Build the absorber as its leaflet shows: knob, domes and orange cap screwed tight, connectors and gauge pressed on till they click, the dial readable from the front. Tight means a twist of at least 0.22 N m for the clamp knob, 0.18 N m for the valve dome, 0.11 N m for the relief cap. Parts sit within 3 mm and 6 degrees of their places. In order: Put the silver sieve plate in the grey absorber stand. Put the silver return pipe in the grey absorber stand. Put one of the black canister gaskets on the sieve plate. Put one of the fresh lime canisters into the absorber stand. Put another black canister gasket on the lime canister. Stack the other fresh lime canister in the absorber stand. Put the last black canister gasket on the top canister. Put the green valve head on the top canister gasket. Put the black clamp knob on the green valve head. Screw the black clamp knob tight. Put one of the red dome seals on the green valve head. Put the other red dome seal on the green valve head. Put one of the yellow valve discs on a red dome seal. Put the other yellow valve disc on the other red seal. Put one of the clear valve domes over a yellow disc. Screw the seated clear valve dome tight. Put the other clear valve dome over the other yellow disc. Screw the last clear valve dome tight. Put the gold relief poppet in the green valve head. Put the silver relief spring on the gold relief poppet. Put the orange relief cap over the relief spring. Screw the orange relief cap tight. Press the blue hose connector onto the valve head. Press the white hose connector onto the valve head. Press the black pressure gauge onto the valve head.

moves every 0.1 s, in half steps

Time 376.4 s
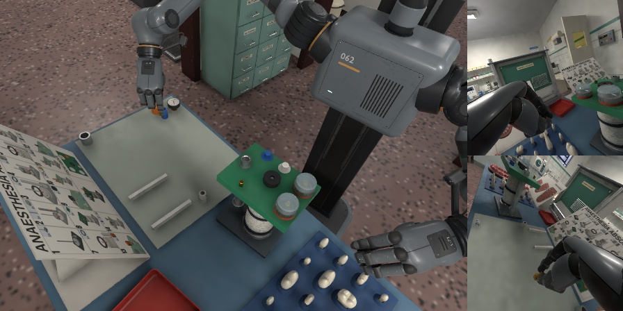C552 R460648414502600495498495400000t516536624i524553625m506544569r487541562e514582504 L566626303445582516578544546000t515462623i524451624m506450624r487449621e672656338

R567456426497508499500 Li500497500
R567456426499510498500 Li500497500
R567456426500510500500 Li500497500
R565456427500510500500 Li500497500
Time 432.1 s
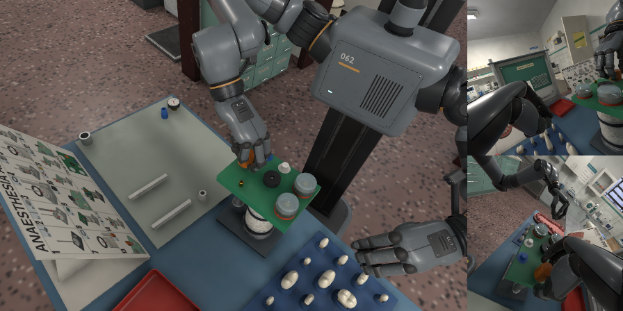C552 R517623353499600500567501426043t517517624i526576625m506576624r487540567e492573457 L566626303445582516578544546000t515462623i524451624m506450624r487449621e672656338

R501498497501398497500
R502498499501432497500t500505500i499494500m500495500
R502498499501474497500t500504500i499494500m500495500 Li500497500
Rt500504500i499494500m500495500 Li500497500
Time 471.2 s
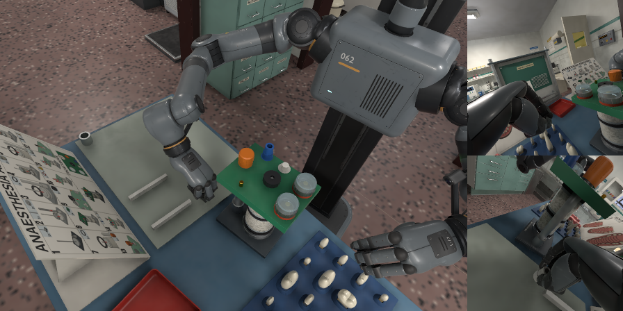C552 R493669359503600498572497430010t517534624i525560625m506561625r487540561e493632461 L566625303445582516578544546000t515462623i524451624m506450624r487449621e672656338

R500462500r500500497
R500474500t501511497
R500486500r500501498 Li500497500
R500494500r500501498 Li500497500
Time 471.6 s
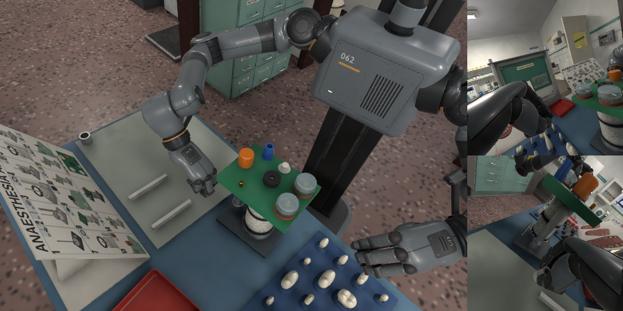C552 R493664360503600498572497430010t517534624i525560625m506561625r487541558e492630460 L566625303445582516578544546000t515462623i524451624m506450624r487449621e672656338

Li500497500
Rt501512496i500495498r500501499 Li500497500
R500498500i500494498 Li500497500
R500488500m500492497r500502499 Li500497500
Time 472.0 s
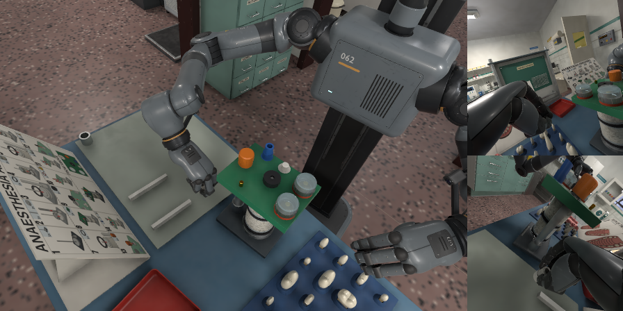C552 R493664359503600498572497430010t517534623i525560624m506561625r487542557e492630460 L566625303445582516578544546000t515462623i524451624m506450624r487449621e672656338

R500474500 Li500497500
R500450500t502513496e492476497 Li500497500
R500430500e488468494 Li500497500
R500412500 Li500497500
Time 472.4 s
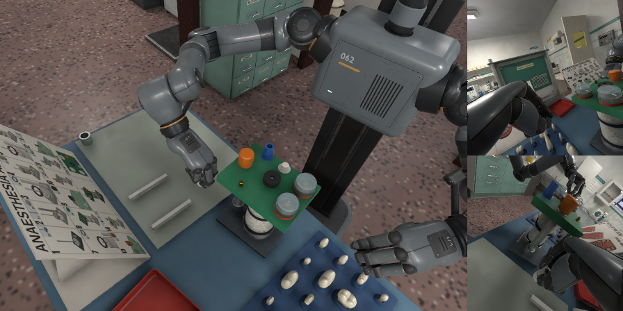C552 R493652359502600498571497430010t517534623i525560624m506560625r486543556e490625460 L566626303445582516578544546000t515462623i524451624m506450624r487449621e672656338

R500404500 Li500497500
R500398500 Li500497500
R500398500 Li500497500
R500400500 Li500497500
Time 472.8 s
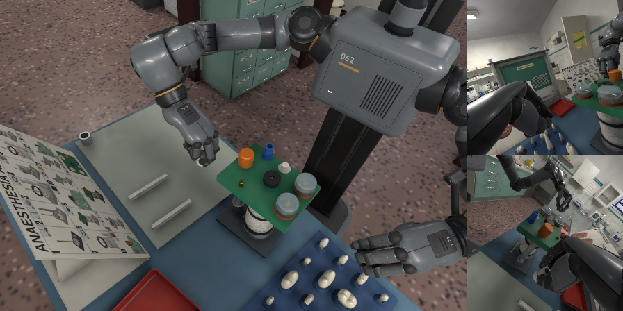C552 R493629359503600498571497430010t517534623i525560624m506560625r486543556e488618456 L566625303445582516578544546000t515462623i524451624m506450624r487449621e672656338

R502400499 Li500497500
R512408497500504500500 Li500498500
R526418494500510500500
R553450490500520500500e497470504
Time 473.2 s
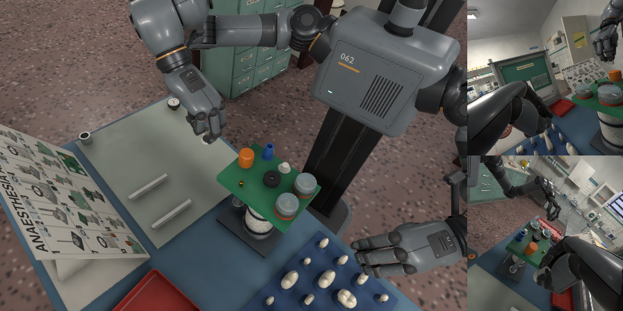C552 R497610358502600498567497426010t517534623i525560624m506560625r486543556e487610451 L566626303445582516578544546000t515462623i524451624m506450624r487449621e672656338

R574478487500530500500e499480516 Li500497500
R584496487500534500500e500494518 Li500497500
R588504485500536500500 Li500497500
R587508483500536500500 Li500497500
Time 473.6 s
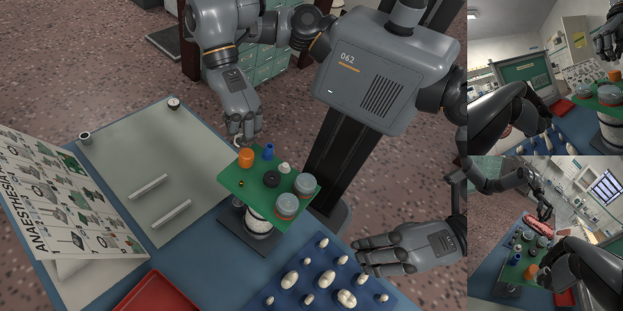C552 R515610355501600498546498411010t517534623i525560624m506560625r486543556e487607453 L566625303445582516578544546000t515462623i524451624m506450624r487449621e672656338

R587506483497534499500 Li500497500
R588506485497534499500 Li500497500
R584508487499534498500 Li500497500
R572516488499528498500 Li500497500
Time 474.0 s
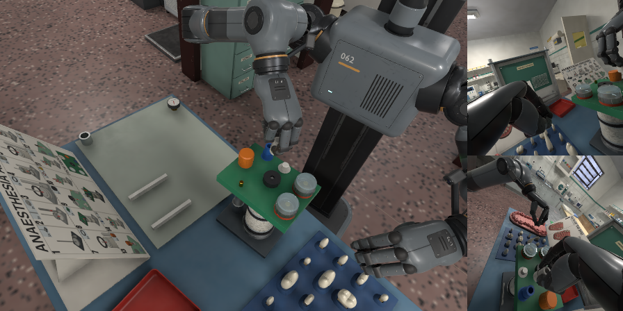C552 R534612352500600497522497403010t517534623i525560624m506560625r486543556e487604448 L566625303445582516578544546000t515462623i524451624m506450624r487449621e672656338

R553526490500522500500 Li500497500
R528530493500512500500 Li500497500
R508526498 Li500497500
R499516503 Li500497500
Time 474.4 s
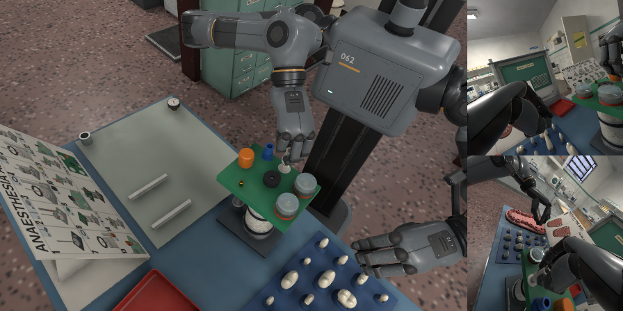C552 R539617351500600497515497401010t517534623i525560624m506560625r486543556e487605445 L566626303445582516578544546000t515462623i524451624m506450624r487449621e672656338

R499506503 Li500497500
Li500497500
Li500497500
Li500498500
hold
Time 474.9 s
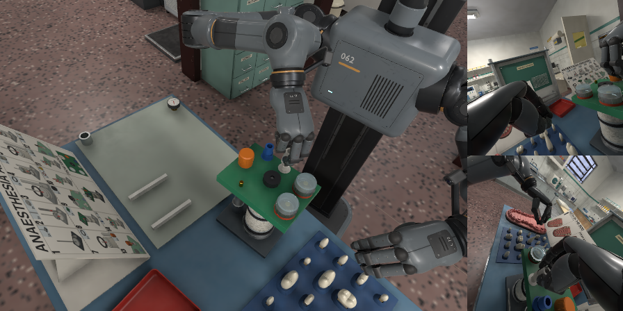C552 R539618351500600497515497401010t517534623i525560624m506560625r486543556e487606445 L566626303445582516578544546000t515462623i524451624m506450624r487449621e672656338

hold
R500502500496500502500 Li500497500
R502506499494500505500 Li500497500
R503510501494500505500 Li500497500
R501512502495500503500 Li500497500
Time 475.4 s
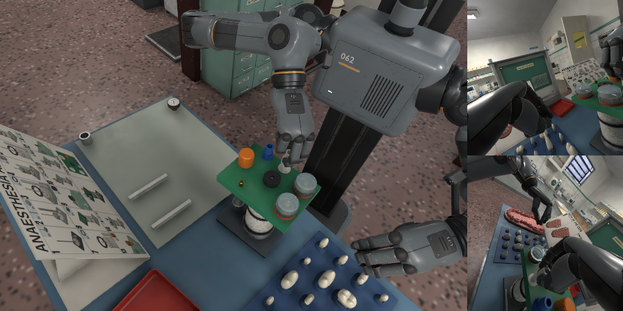C552 R539619351497600493515494401010t517534623i525560624m506560625r486543556e487606447 L566625303445582516578544546000t515462623i524451624m506450624r487449621e672656338

R500512500 Li500497500
R500510500 Li500497500
R500506500 Li500497500
Li500497500
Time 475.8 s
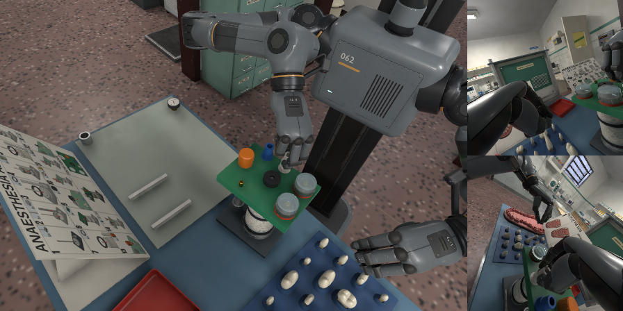C552 R539621351497600492515493401010t517534623i525560624m506560625r486543556e487608448 L566625303445582516578544546000t515462623i524451624m506450624r487449621e672656338

R500502500 Li500497500
Li500497500
Li500497500
Li500497500
R500502500t502515495i499492497m500490495 Li500497500
R500506500t503524491i499488496m500486493r500500501 Li500497500
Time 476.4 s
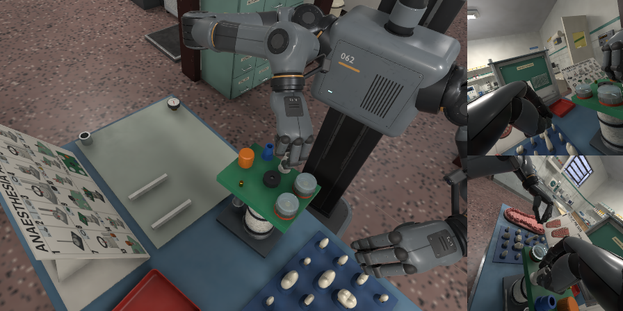C552 R539621351497600492515493401010t517534623i525560624m506560625r486543556e487608448 L566625303445582516578544546000t515462623i524451624m506450624r487449621e672656338

R500510500t503527489i499487495m500485492 Li500497500
R500512500i499487495 Li500498500
R500514500
R500514500r500500499
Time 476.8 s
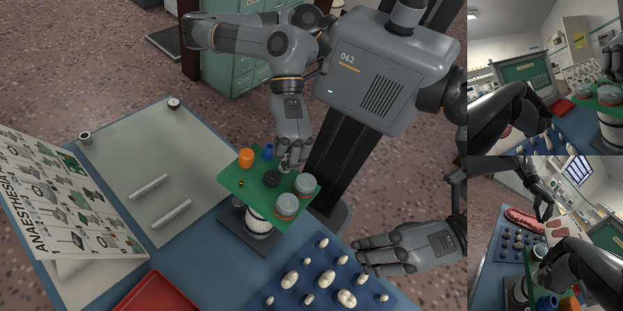C552 R539622351497600492515492401008t517535623i525559624m506559624r486543557e487608448 L566625303445582516578544546000t515462623i524451624m506450624r487449621e672656338

R500516500 Li500497500
R500520500 Li500497500
R500520500 Li500497500
R500516500 Li500497500
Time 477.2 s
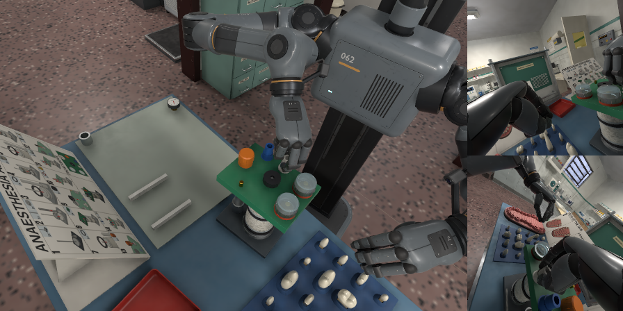C552 R539624351497600491515492401008t516535623i525559624m506559624r486543556e487609449 L566625303445582516578544546000t515462623i524451624m506450624r487449621e672656338

Li500497500
R500508500 Li500497500
R500502500 Li500497500
R500498500 Li500497500
R500494500 Li500497500
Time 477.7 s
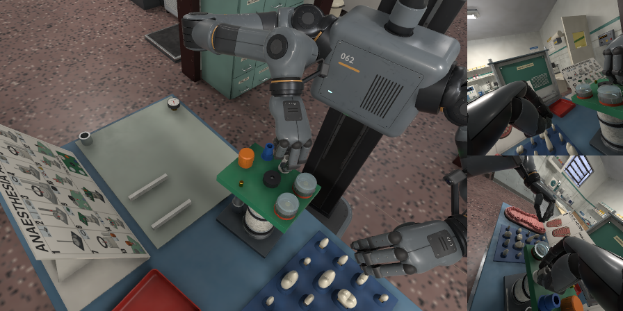C552 R539624351497600492515493401008t516535623i525559624m506559624r486543556e487609448 L566626303445582516578544546000t515462623i524451624m506450624r487449621e672656338

R500492500 Li500497500
Li500497500
Rt505527489 Li500497500
Li500497500
Li500497500
Li500497500
Li500498500
hold
Rt503521492i499490496m500490495
R500500500t501507498i500497499m500496499 Li500497500
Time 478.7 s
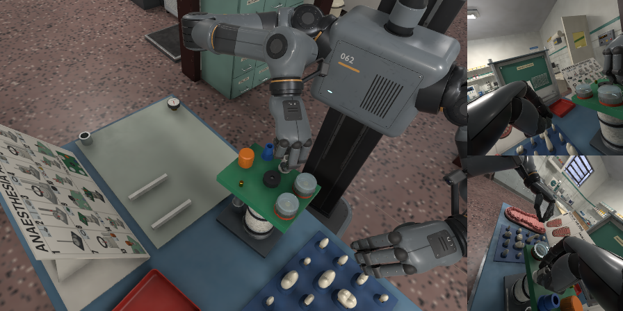C552 R539623351497600492515493401009t517534623i525559624m506559624r486543556e487609448 L566625303445582516578544546000t515462623i524451624m506450624r487449621e672656338

R500504500t500499500i500501500m500501500 Li500497500
Rt500499500i500501500m500501500 Li500497500
Rt500499500i500502500m500502500 Li500497500
Rt500498500i500502500m500502500 Li500497500
Rt500494500i501506500m500506500r500499502 Li500497500
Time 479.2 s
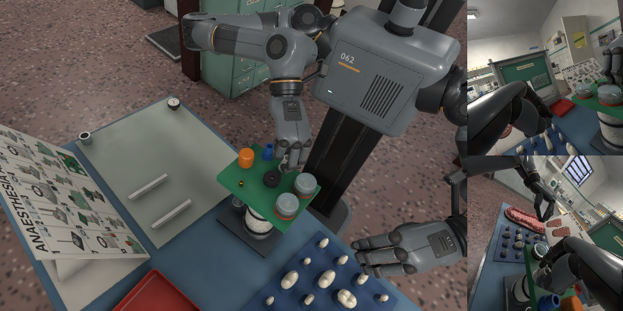C552 R539624351497600492515493401014t517532624i525562624m506562625r486543556e487609448 L566626303445582516578544546000t515462623i524451624m506450624r487449621e672656338

Rt500489499i501510500m500510499r500499505 Li500497500
Rt500492500i501508501m500508500r500499505 Li500497500
Ri500504500m500504500r500499505 Li500497500
Rt500499500i500501500r500499505 Li500497500
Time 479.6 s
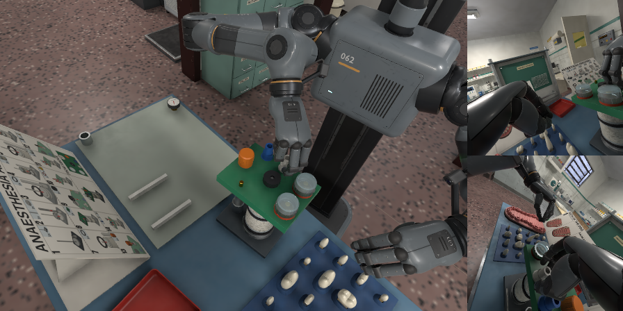C552 R539624351497600492515493401032t517522624i526570625m506571624r487541562e487609448 L566626303445582516578544546000t515462623i524451624m506450624r487449621e672656338

Rr500499505 Li500497500
R500498500t500501500 Li500497500
R500488500r500499502 Li500497500
R501474502t500497500i500503500m500503500 Li500497500
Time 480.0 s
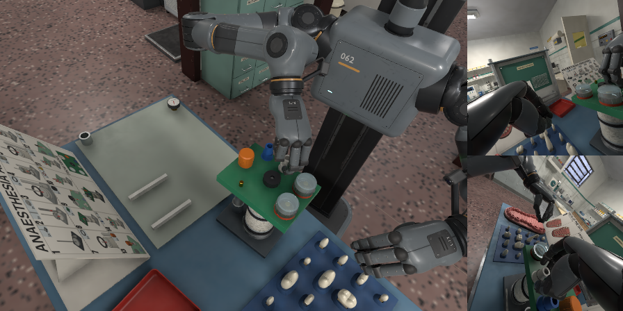C552 R539622351497600492515493401031t517523624i526571624m506571624r487540566e487609448 L566625303445582516578544546000t515462623i524451624m506450624r487449621e672656338

R494458505501500502500t500491500i501509500m500509500 Li500497500
R479448512t500486500i501514500m500514500 Li500498500
R450466530t500487500i501512500m500513500
R423486547502500499500t500492500
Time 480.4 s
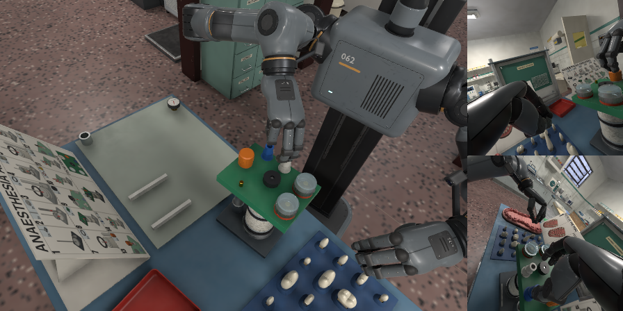C552 R533614354496600492515493401055t517511624i527583625m506583625r487540567e486605452 L566626303445582516577544546000t515462623i524451624m506450624r487449621e672656338

R414498556m500503500 Li500497500
R412500557502500499500i500501500 Li500497500
R413500554 Li500497500
R415500554e529474586 Li500497500
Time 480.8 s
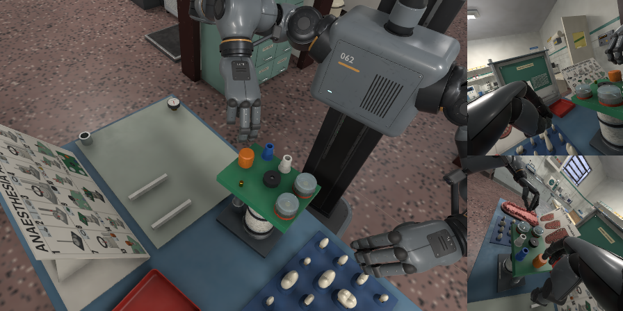C552 R512614368497600493515493401062t517508624i527586625m506586624r487540567e490602474 L566625303445582516578544546000t515462623i524451624m506450624r487449621e672656338

R413500554504500500500 Li500497500
R411500555 Li500497500
R411500555502498499500 Li500497500
R411502555502498499500 Li500497500
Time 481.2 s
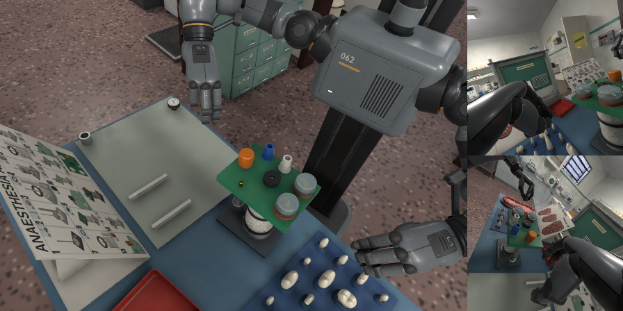C552 R495614378498600494516494402062t517508624i527586625m506586624r487540567e496600488 L566625303445582516578544546000t515462623i524451624m506450624r487449621e672656338

R414502556504500500500 Li500497500
R415504558 Li500497500
R417508563504500500500 Li500497500
R423516567 Li500497500
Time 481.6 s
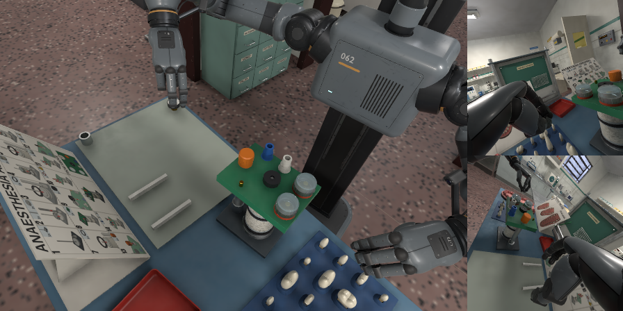C552 R477615391498600495517496402062t517508624i527586625m506586624r487540567e498607492 L566626303445582516577544546000t515462623i524451624m506450624r487449621e672656338

R433524574 Li500497500
R443532580504500498500 Li500497500
R455540583 Li500497500
R465548585504500500500 Li500498500
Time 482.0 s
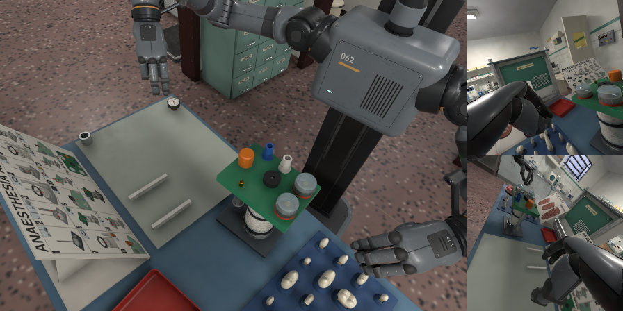C552 R463622410499600496518496402062t517508624i527586625m506586624r487540567e502617496 L566626303445582516578544546000t515462623i524451624m506450624r487449621e672656338

R478554585
R492560586504500500500
R500562584 Li500497500
R503564582504498498500e551542533 Li500497500
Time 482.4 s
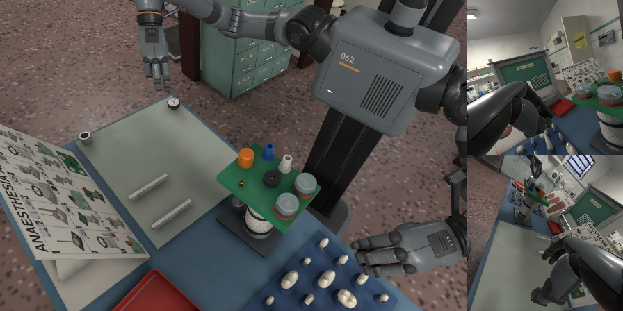C552 R462635429498600497518498402062t517508624i527586625m506586624r487540567e512629503 L566625303445582516578544546000t515462623i524451624m506450624r487449621e672656338

R506564583 Li500497500
R507564581505500497500 Li500497500
R506564573 Li500497500
R504564560 Li500497500
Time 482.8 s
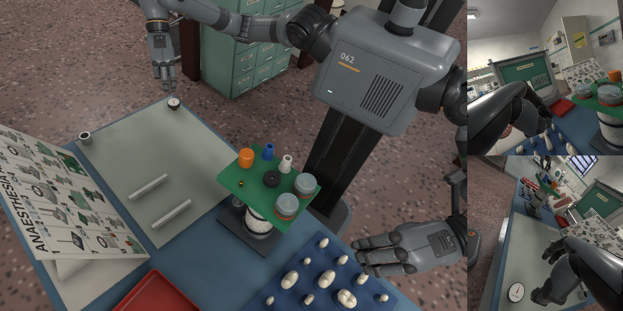C552 R463649446500600499518499402062t517508624i527586625m506586624r487540567e523636509 L566625303445582516578544546000t515462623i524451624m506450624r487449621e672656338

R504562540 Li500497500
R502558523 Li500497500
R500546509 Li500497500
R501532502 Li500497500
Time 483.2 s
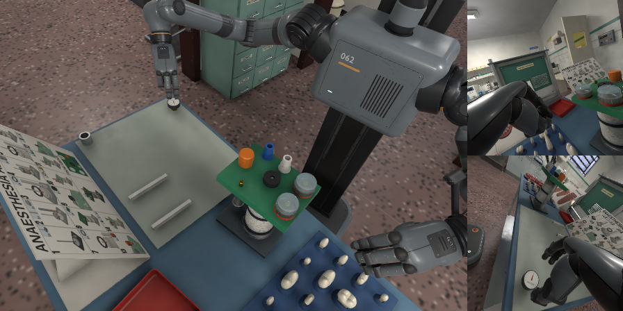C552 R463660450500600500518500402062t517508624i527586625m506586624r487540567e529641511 L566625303445582516578544546000t515462623i524451624m506450624r487449621e672656338

R501516502 Li500497500
Li500497500
Li500497500
Li500497500
Li500497500
Li500498500
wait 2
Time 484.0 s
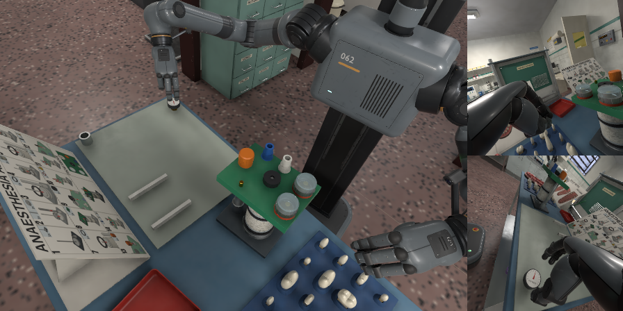C552 R463661450500600500518500402062t517508624i527586625m506586624r487540567e530642511 L566625303445582516578544546000t515462623i524451624m506450624r487449621e672656338

R501508497 Li500497500
R501518497 Li500497500
R499532498 Li500497500
R500542500 Li500497500
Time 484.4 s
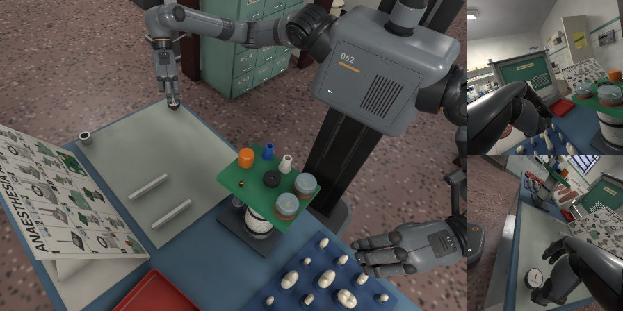C552 R463665450500600500518500402062t517508624i527586625m506586624r487540567e531643511 L566625303445582516578544546000t515462623i524451624m506450624r487449621e672656338

R500542500 Li500497500
R500536500 Li500497500
R500528500 Li500497500
R500520500 Li500497500
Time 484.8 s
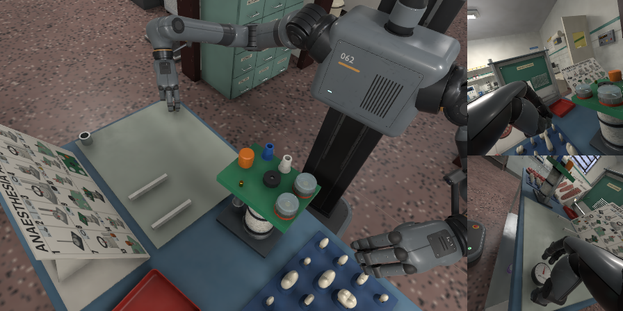C552 R463673450500600500518500402062t517508624i527586625m506586624r487540567e533645510 L566625303445582516578544546000t515462623i524451624m506450624r487449621e672656338

Li500497500
R500502500 Li500497500
Rt500503500i500497500m500497500 Li500497500
Rt500505500i499495500m500495500 Li500497500
Rt500505500m500495500 Li500497500
